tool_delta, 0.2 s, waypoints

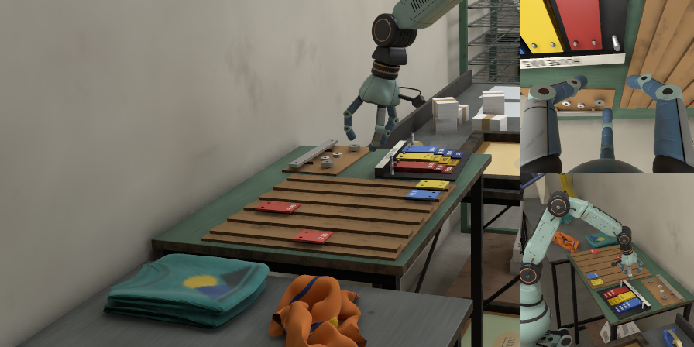R 215 475 1914, -24 97 7, -79 -16 -59, 65, tips 0 -41 147, 35 20 146, -35 20 146. Base. Camera 559, -2 27 96, 100 7 0

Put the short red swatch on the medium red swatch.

R510562508499498501501t500500500i500500500m500500500 B500500500
